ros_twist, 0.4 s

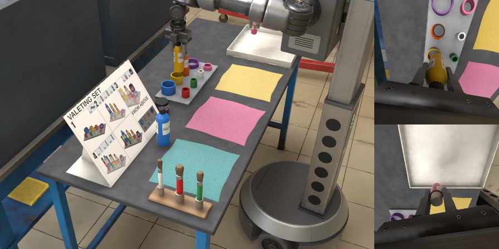R 419 -270 172, 0 0 -100, -94 -34 0, 28. L 592 178 169, -1 0 -100, -100 -5 1, 43. Base. Camera -335 1678 1110, 40 -69 -60, -86 -51 0

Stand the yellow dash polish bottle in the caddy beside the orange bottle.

right_twist: {linear: {x: 0.000, y: 0.000, z: 0.000}, angular: {x: 0.00, y: 0.00, z: 0.00}}
right_gripper: {position: 0.023}
left_twist: {linear: {x: 0.010, y: 0.001, z: -0.031}, angular: {x: 0.00, y: 0.00, z: 0.00}}
left_gripper: {position: 0.037}
cmd_vel: {linear: {x: 0.000, y: 0.000}, angular: {z: 0.000}}
